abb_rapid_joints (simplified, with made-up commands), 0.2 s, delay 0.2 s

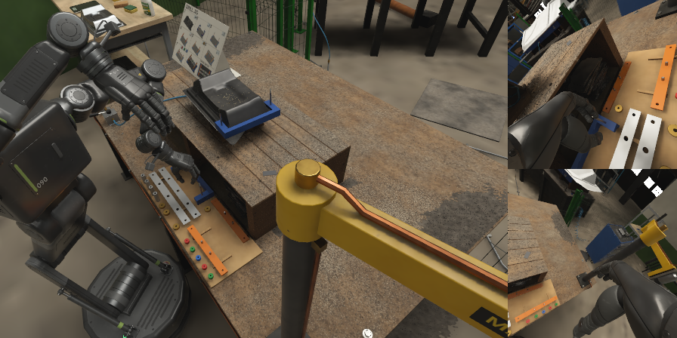R joints 130 2 -80 71 -90 101 -111, 431 71 639, 0 0 -100, 100 0 0, 96, tips 15 -12 123, 21 106 124, 4 106 125, -13 107 122, -28 104 102. L joints 48 77 -89 140 14 -75 100, 301 299 140, -1 -1 -100, -94 -34 1, 26, tips 15 -27 125, 24 -67 125, 6 -67 126, -10 -40 66, -21 -39 59. Torso joints 378. Base. Camera 885 -399 1090, -27 63 -73, 94 33 -5
T_ROB_R: MoveAbsJ [130.0,2.4,-79.9,71.3,-90.3,100.7,-110.9], v10, fine, tool0;
T_ROB_R: g_MoveTo 96.0;
T_ROB_R: Set_thumb [14.9,-12.0,123.1];
T_ROB_R: Set_index [21.1,105.6,124.2];
T_ROB_R: Set_middle [3.9,106.3,125.3];
T_ROB_R: Set_ring [-12.6,106.7,121.6];
T_ROB_R: Set_little [-28.2,104.3,102.2];
T_ROB_L: MoveAbsJ [47.7,76.7,-88.8,139.5,14.2,-75.1,99.6], v10, fine, tool0;
T_ROB_L: g_MoveTo 25.6;
T_ROB_L: Set_thumb [15.3,-26.5,124.8];
T_ROB_L: Set_index [24.1,-67.0,125.5];
T_ROB_L: Set_middle [6.4,-67.2,125.6];
T_ROB_L: Set_ring [-9.9,-40.3,66.2];
T_ROB_L: Set_little [-21.1,-39.3,59.5];
Set_torso [378.0];
Set_base [0.0,0.0,0.0];

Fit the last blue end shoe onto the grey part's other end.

T_ROB_R: MoveAbsJ [129.9,2.5,-80.0,71.6,-90.3,100.6,-110.8], v10, fine, tool0;
T_ROB_L: MoveAbsJ [37.3,70.4,-94.6,132.8,2.8,-83.8,122.3], v300, fine, tool0;
T_ROB_L: g_MoveTo 25.7;
T_ROB_L: Set_thumb [15.1,-25.7,124.7];
T_ROB_L: Set_index [24.1,-67.3,125.5];
T_ROB_L: Set_ring [-10.0,-40.2,65.6];
T_ROB_L: Set_little [-21.6,-39.2,58.8];
Set_torso [379.4];
Set_base [0.0,-0.2,0.0];
